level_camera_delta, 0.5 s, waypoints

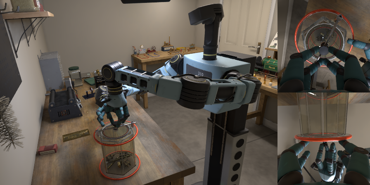R -146 437 774, 32 20 -93, 94 0 33, 74, tips 18 -45 132, 19 45 131, -19 46 131, -19 -47 131. L -111 423 723, -1 100 0, -69 0 72, 18, tips 18 17 129, 19 -17 130, -19 -5 131, -19 4 131. Base. Camera 642, -2 38 93, 100 6 0

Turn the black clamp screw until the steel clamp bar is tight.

R499506499501500501504t501497500i500502500m500500500r500500500 L504500481499625499485t501476488i500538475m500538469r500462468 B500500500
